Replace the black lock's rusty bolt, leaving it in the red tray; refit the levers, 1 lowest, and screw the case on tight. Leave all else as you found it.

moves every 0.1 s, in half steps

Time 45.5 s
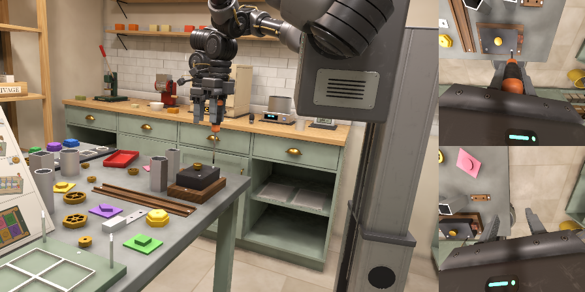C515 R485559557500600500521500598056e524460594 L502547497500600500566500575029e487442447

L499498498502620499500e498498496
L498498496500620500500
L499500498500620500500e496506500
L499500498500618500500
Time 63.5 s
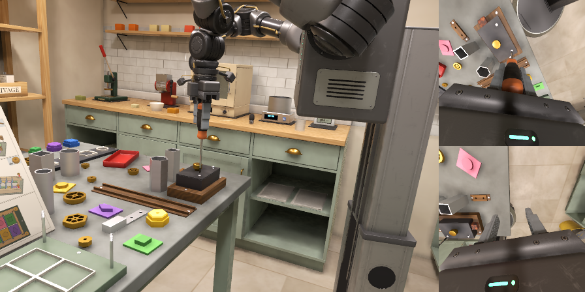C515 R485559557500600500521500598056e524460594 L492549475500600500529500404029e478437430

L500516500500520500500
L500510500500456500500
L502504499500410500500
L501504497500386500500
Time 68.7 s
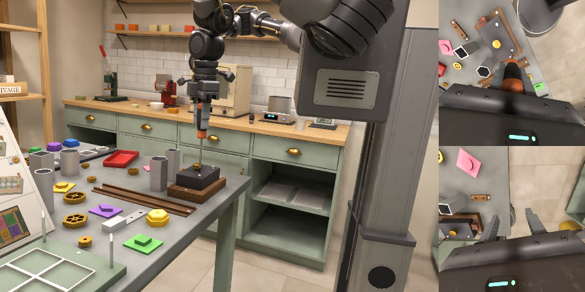C515 R485559557500600500521500598056e524460594 L491548475500600500529500404029e478438430

L500516500500520500500
L500510500500458500500
L501504497500410500500
L501502497500386500500e488516492
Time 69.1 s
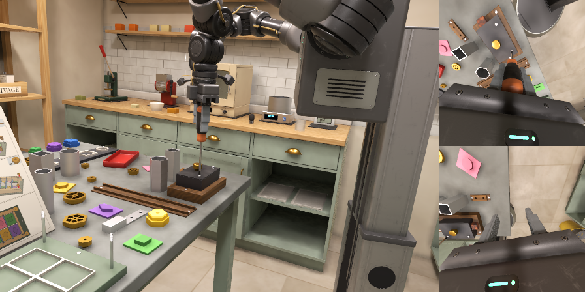C515 R485559557500600500521500598056e524460594 L491550475500600500547500412029e476440430

L501502497500380500500
L502502499500380500500
L502502499500378500500e489516494
L502502499500378500500
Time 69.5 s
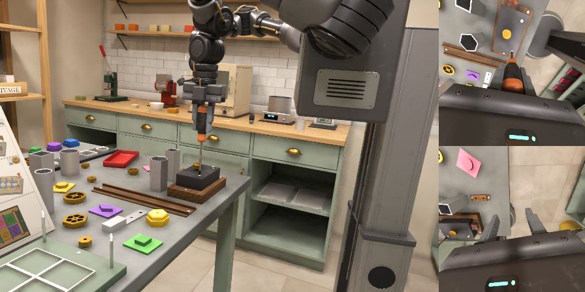C515 R485559557500600500521500598056e524460594 L492550475500600500597500478029e474443429

L502502499500380500500
L502502499500380500500
L500502500502380499500e491516493
L500502500502380499500
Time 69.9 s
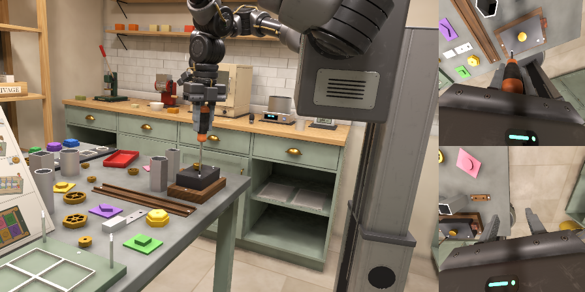C515 R485559557500600500521500598056e524460594 L492550475500600500581500559029e472447428

L501502502500378500500
L501502502500378500500
L501502502500380500500e492518497
L500502500500378500500
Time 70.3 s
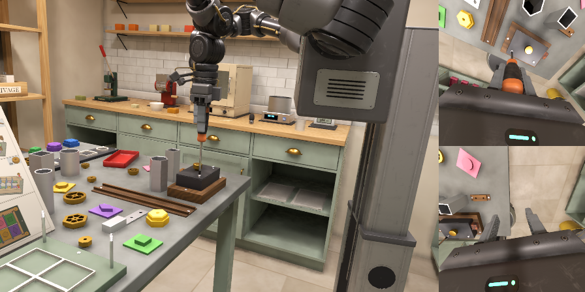C515 R485559557500600500521500598056e524460594 L492550475500600500508500600029e470450427

L500502500500380500500
L498502501500378500500e491516495
L498502501500378500500
L498502501500378500500
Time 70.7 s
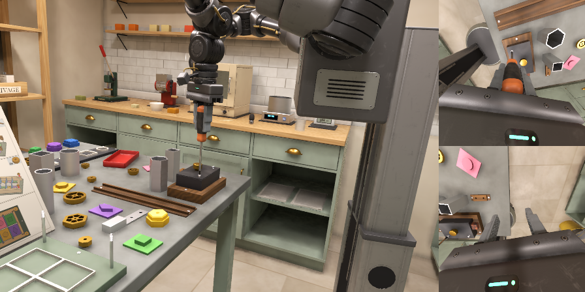C515 R485559557500600500521500598056e524460594 L492550476500600500430500572029e469454426

L500502500500378500500
L500502500500380500500e495514498
L499502498500388500500
L499502498500426500500
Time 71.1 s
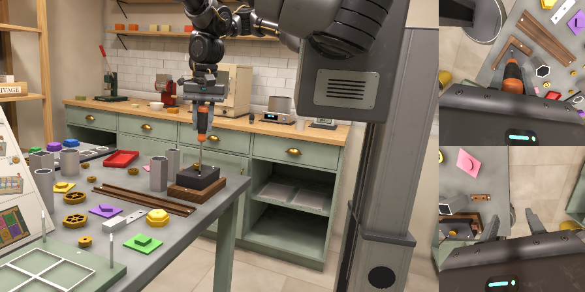C515 R485559557500600500521500598056e524460594 L492550476500600500400500496029e468457425

hold
L500502500500494500500
hold
hold
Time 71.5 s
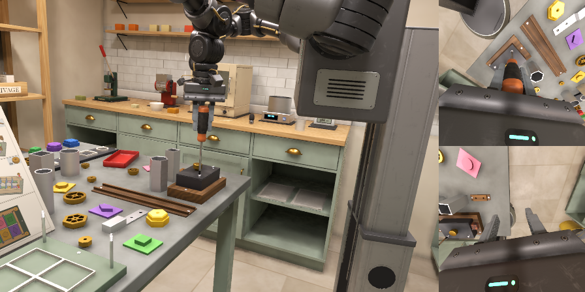C515 R485559557500600500521500598056e524460594 L492550476500600500401500483029e467457425

L500488500
L500476500500508500500
L500478500500548500500
L502492499500590500500
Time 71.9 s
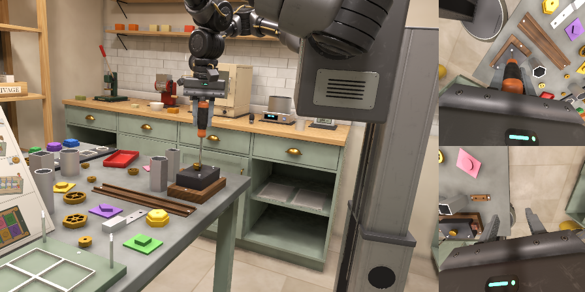C515 R485559557500600500521500598056e524460594 L492547476500600500400500505029e468455425

L502498499500614500500
L502500499500620500500e507480501
L502500499500620500500
L501500497500620500500
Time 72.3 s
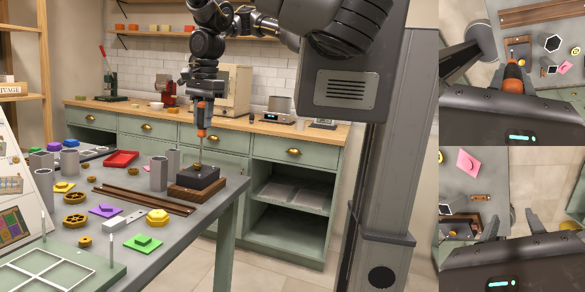C515 R485559557500600500521500598056e524460594 L492547476500600500437500578029e469452425

L502498499502620499500e507482501
L499498498500620500500
L499498498500618500500
L502500499500620500500
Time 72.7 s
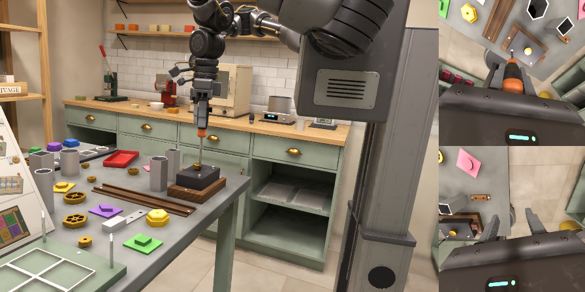C515 R485559557500600500521500598056e524460594 L492547475500600500518500598029e471448426

L502500499500620500500e508484503
L499500498500618500500
L499498498502620499500e512478502
L499498498502620499500
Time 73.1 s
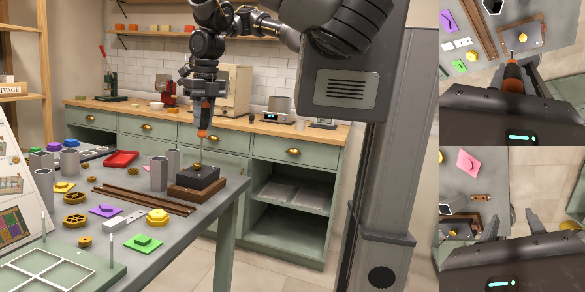C515 R485559557500600500521500598056e524460594 L492547475500600500586500551029e473445426

L499498498500618500500
L499500498500620500500
L500500500500620500500e511482506
L500500500500620500500
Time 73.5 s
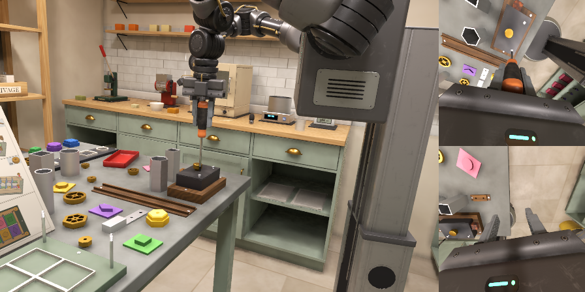C515 R485559557500600500521500598056e524460594 L492547475500600500595500468029e474441427

L500498500500620500500
L500500500500618500500
L498504501500620500500e513486510
L498510501500612500500
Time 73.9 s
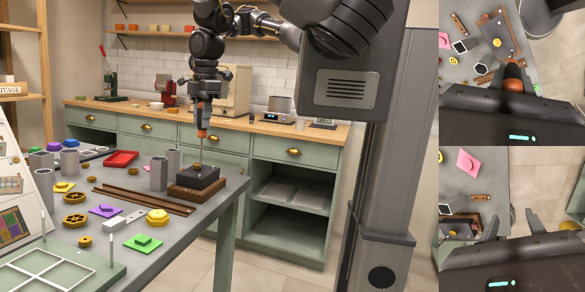C515 R485559557500600500521500598056e524460594 L491548475500600500538500407029e477439429

L500514500500572500500
L502516499500520500500
L500512500500458500500
L499504498500408500500e490514496
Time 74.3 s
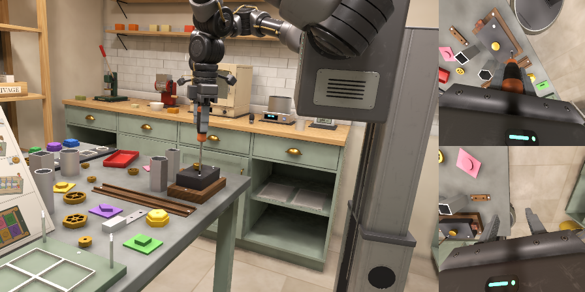C515 R485559557500600500521500598056e524460594 L492550475500600500538500407029e477440430

L501502497500384500500
L501502497500380500500
L502502499500380500500e488516492
L502502499500380500500
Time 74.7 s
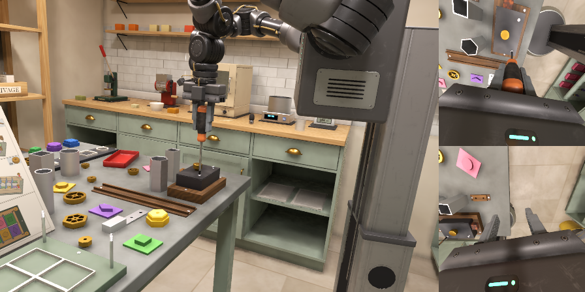C515 R485559557500600500521500598056e524460594 L492550475500600500595500468029e474443429

L502502499500380500500
L502502499502382499500
L500502500502380499500e491516493
L501500502500380500500
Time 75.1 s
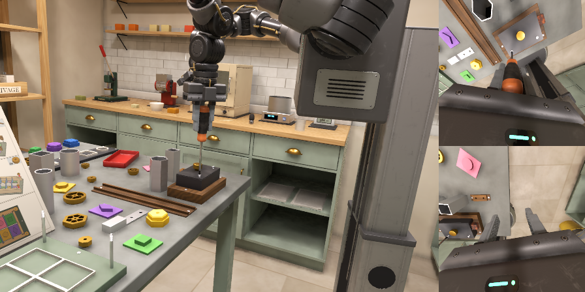C515 R485559557500600500521500598056e524460594 L492550475500600500586500551029e472447428

L501500502500380500500
L501500502500380500500
L500500500502380499500e491516493
L500500500502380499500
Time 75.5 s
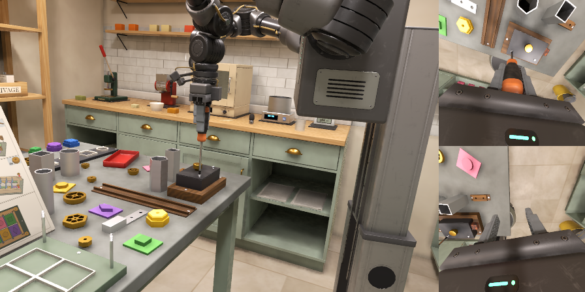C515 R485559557500600500521500598056e524460594 L492550475500600500519500598029e470450427

L500500500500380500500
L501500502500380500500
L501500502500382500500e495514498
L498500501500380500500
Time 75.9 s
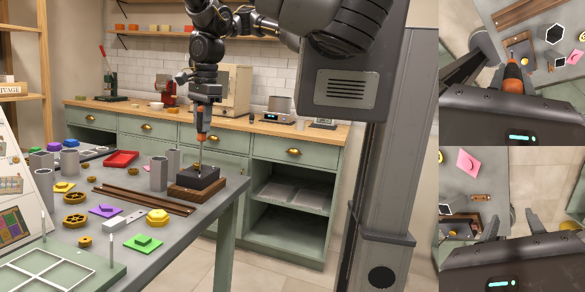C515 R485559557500600500521500598056e524460594 L492550476500600500438500578029e469454426

L498500501500380500500
L500500500500380500500
L500500500501380502500e494514496
L499500498500388500500
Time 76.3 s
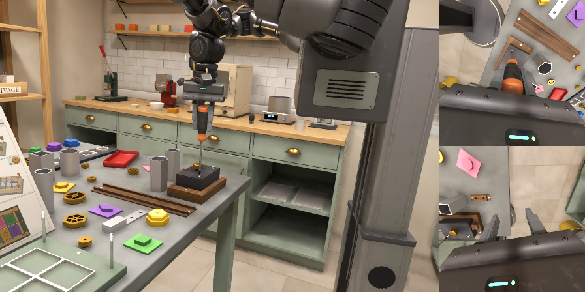C515 R485559557500600500521500598056e524460594 L492550476500600500400500505029e468457425

L499500498500426500500
L500500500
hold
hold
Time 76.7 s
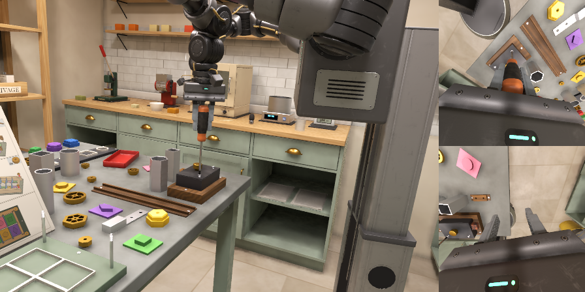C515 R485559557500600500521500598056e524460594 L492550476500600500402500483029e467459425

L500488500e506474500
L500476500500508500500e513454499
L502478499500548500500e515454500
L502490499500590500500e511470500
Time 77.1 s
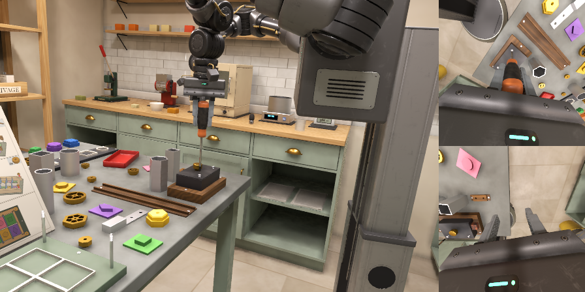C515 R485559557500600500521500598056e524460594 L492547475500600499400500505029e469452425

L502498499500614500500
L500500500500618500500
L500500500502620499500
L500498500502620499500
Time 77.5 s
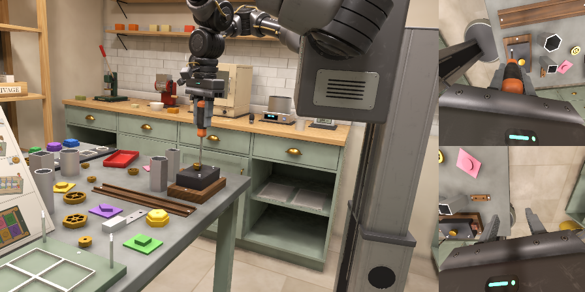C515 R485559557500600500521500598056e524460594 L492547476500600500438500578029e470449425

L501498497500618500500
L502500499500620500500
L502500499500620500500
L502498499500620500500
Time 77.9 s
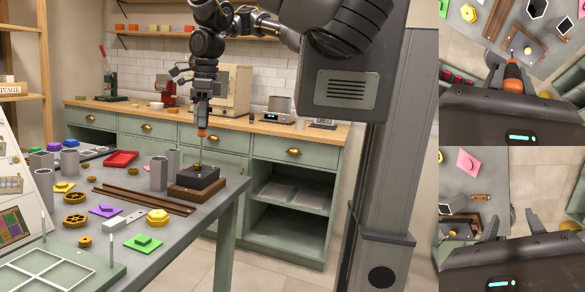C515 R485559557500600500521500598056e524460594 L492547476500600500518500598029e471447426

L501498497500618500500e510480502
L499500498500620500500
L499500498502620499500
L499500498502620499500e510482502
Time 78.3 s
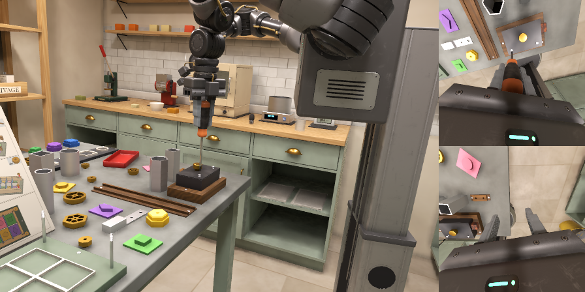C515 R485559557500600500521500598056e524460594 L492547475500600500586500550029e473444427

L499498498500620500500
L500498500500620500500
L500500500500620500500
L500500500502618499500e510484504
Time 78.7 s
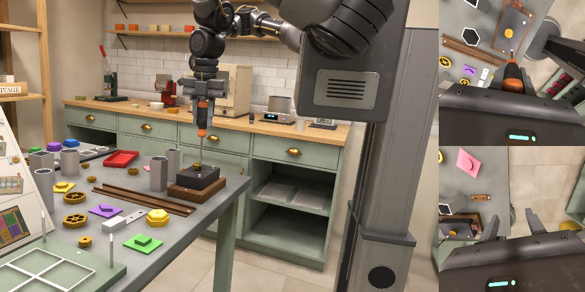C515 R485559557500600500521500598056e524460594 L492547475500600500595500468029e475440428

L500498500502618499500
L500498500500620500500
L499504498500618500500
L498510501500612500500e512492513
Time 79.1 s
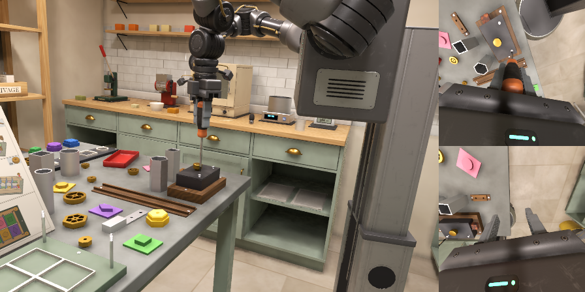C515 R485559557500600500521500598056e524460594 L492547475500600500539500408029e478437429

L498516501500574500500
L500516500500522500500
L502512499500456500500
L501504497500408500500
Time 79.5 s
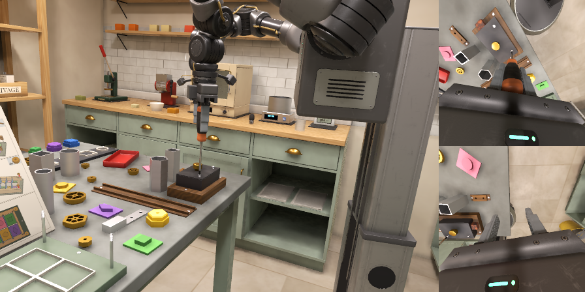C515 R485559557500600500521500598056e524460594 L492550475500600500539500408029e478438431

L501500497500386500500
L502500499500382500500e488514492
L502500499500380500500
L502500499500380500500
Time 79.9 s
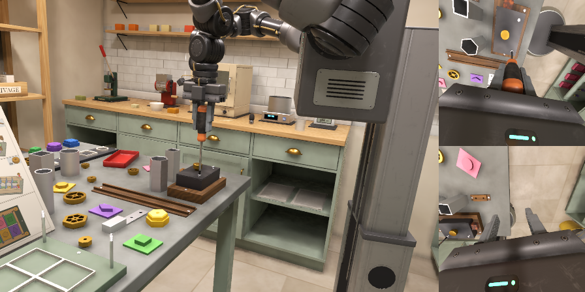C515 R485559557500600500521500598056e524460594 L492550475500600500595500468029e475442429

L502500499500380500500e489514494
L500500500500380500500
L500500500500382500500
L502500499500382500500e491516493
